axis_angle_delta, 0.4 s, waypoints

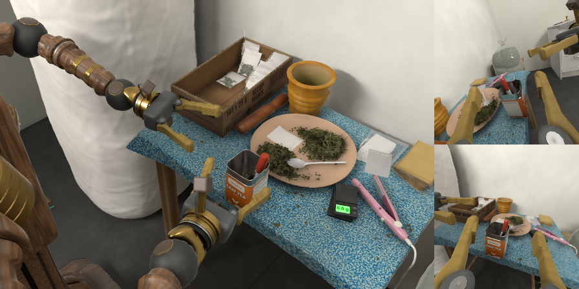R 391 -379 189, 96 27 -9, 25 -95 -17, 100. L 456 -227 184, 26 -96 -4, -96 -26 -7, 100. Camera -7 -707 768, 53 50 -69, 69 -72 1

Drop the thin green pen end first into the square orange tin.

done
